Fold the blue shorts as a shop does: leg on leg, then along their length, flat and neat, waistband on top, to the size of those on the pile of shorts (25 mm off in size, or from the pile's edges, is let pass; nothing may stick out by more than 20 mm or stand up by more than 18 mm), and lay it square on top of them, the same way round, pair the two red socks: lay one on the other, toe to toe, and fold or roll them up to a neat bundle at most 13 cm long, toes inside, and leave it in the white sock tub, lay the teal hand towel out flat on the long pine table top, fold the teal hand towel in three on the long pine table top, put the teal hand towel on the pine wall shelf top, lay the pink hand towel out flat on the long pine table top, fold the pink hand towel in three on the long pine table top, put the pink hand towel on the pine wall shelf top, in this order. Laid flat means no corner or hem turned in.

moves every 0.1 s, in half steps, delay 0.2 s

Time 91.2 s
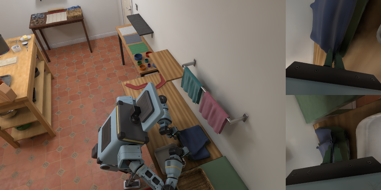C547 R582880426567570523433571477007e524841339 L567882476568569524435572477007e529836539

R488512496497500505500 L495508497498500504500
R490518497497500505500 L493514496498500504500
R493520496499500506500 L493514496498500504500
R495518497 L494512499
R496510498499500502500
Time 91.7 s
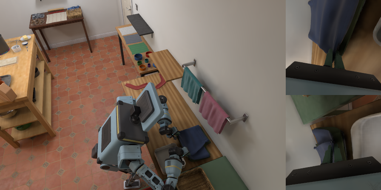C547 R580883425563574522430567476007e524841338 L565884475566571523433570476007e529838539

L500504500
hold
hold
R502498501499500502511 L502500501499500502510
R504496502499500502521 L504498502499500502520
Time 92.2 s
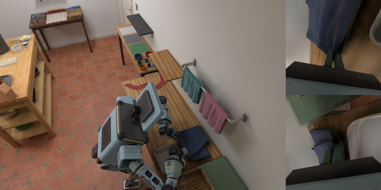C547 R580884425563575522429567476007e523841338 L565885475566572523432570476009e529838539

L505496503
R502498501 L504496502
R502498501
R500496500 L500498500
R492492498 L492492498
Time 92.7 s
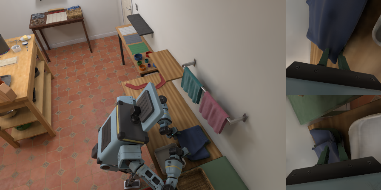C547 R580883425563575521429566476028e524841339 L566884475566572522432569476028e529838540

R483484493 L483484493e504484493
R476476490 L476476490e507468488
R472470490 L473470488e507456486
R479470493499500502500 L476470490499500502500e507452488
R487472495498500504500 L483472493499500506500e504450493
